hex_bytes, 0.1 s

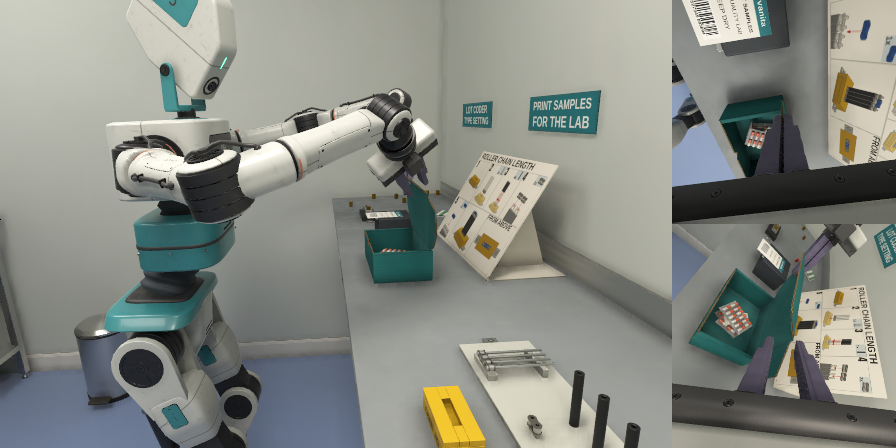R 166 149 906, 32 56 76, 80 -59 11, 30. L 199 212 1194, 7 97 -24, 100 -6 3, 2. Base. Camera 389, -1 24 97, 100 4 0

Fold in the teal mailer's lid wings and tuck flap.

71581F82F940670908C32800800800800800800FAB800800800
